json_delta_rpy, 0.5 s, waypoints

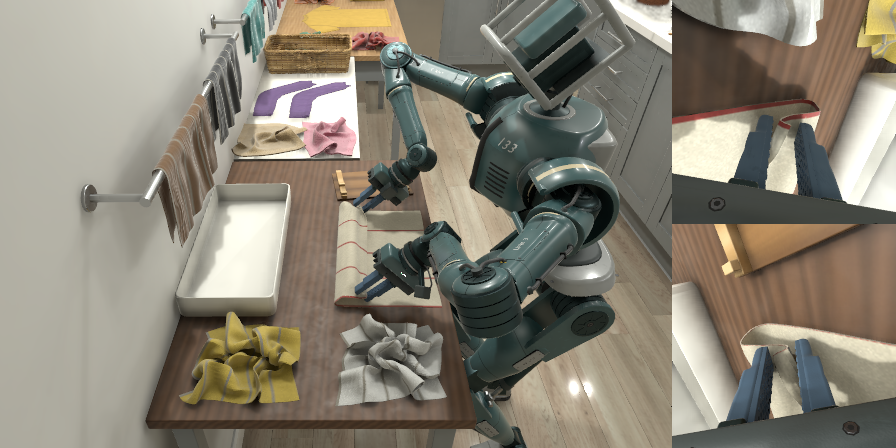R 405 -146 30, 72 0 -69, -69 1 -72, 20. L 410 186 33, 72 0 -69, 69 -1 72, 20. Base. Camera 457 972 819, 1 -80 -61, -100 0 -2

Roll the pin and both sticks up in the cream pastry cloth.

{"right": {"position": {"x": -23.4, "y": -0.9, "z": 7.8}, "rotation": {"roll": -0.2, "pitch": 10.7, "yaw": 0.0}, "grip": 0.21}, "left": {"position": {"x": -23.1, "y": 1.2, "z": 7.9}, "rotation": {"roll": -0.2, "pitch": 11.0, "yaw": 0.4}, "grip": 0.22}, "base": {"forward": -0.2, "left": -0.2, "turn_left": 0.0}}
